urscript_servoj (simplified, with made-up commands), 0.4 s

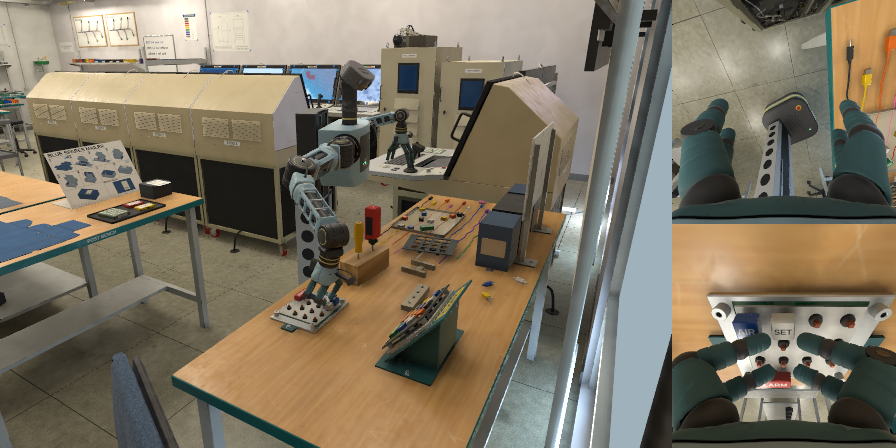R joints 90 109 -114 63 -85 80 -120, 135 -720 33, -20 6 -98, -28 -96 -1, 21, tips 19 -19 109, 19 19 109, -19 17 109, -19 -17 109. L joints 99 133 -83 136 -85 104 -27, 201 469 197, 0 0 -100, 86 -50 0, 112, tips 19 66 131, 19 -66 131, -19 -66 131, -19 66 131. Torso joints 655. Base. Camera 486 -1834 703, -25 90 -35, 97 26 -1
right: servoj([1.5732, 1.8990, -1.9814, 1.1040, -1.4859, 1.3916, -2.0930])
right: rq_move(206)
right: set_thumb([0.019, -0.019, 0.109])
right: set_index([0.019, 0.019, 0.109])
right: set_middle([-0.019, 0.017, 0.109])
right: set_ring([-0.019, -0.017, 0.109])
left: servoj([1.7360, 2.3191, -1.4481, 2.3650, -1.4787, 1.8219, -0.4772])
left: rq_move(0)
left: set_thumb([0.019, 0.066, 0.131])
left: set_index([0.019, -0.066, 0.131])
left: set_middle([-0.019, -0.066, 0.131])
left: set_ring([-0.019, 0.066, 0.131])
set_torso([0.655])
set_base([0.000, 0.000, 0.0000])

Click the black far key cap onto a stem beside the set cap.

right: servoj([1.5653, 1.9120, -1.9480, 1.1210, -1.5007, 1.4133, -2.0872])
right: rq_move(202)
right: set_thumb([0.019, -0.020, 0.109])
right: set_index([0.019, 0.019, 0.108])
right: set_middle([-0.019, 0.019, 0.109])
right: set_ring([-0.019, -0.020, 0.109])
set_base([0.000, 0.000, 0.0002])
